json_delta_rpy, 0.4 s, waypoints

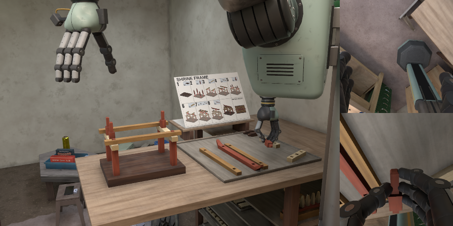R 181 -498 98, -5 15 -99, -83 -55 -5, 6, tips 0 -14 145, 23 11 147, 0 9 147, -23 13 147. L 429 315 486, 0 0 -100, 0 -100 0, 126, tips 0 76 145, 23 -74 147, 0 -74 147, -23 -74 147. Base. Camera -62 863 559, 46 -86 -24, -89 -46 -3

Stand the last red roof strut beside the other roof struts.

{"right": {"position": {"x": 33.3, "y": 23.5, "z": 45.6}, "rotation": {"roll": 6.2, "pitch": 1.5, "yaw": -29.6}, "grip": 0.00, "thumb": {"thumb_x": 0.0, "thumb_y": 22.6, "thumb_z": -11.5}, "index": {"index_x": 0.0, "index_y": -12.8, "index_z": -5.1}, "middle": {"middle_x": 0.0, "middle_y": -12.0, "middle_z": -5.0}, "ring": {"ring_x": 0.0, "ring_y": -13.7, "ring_z": -5.2}}, "left": {"position": {"x": 0.2, "y": 0.2, "z": -0.2}}}
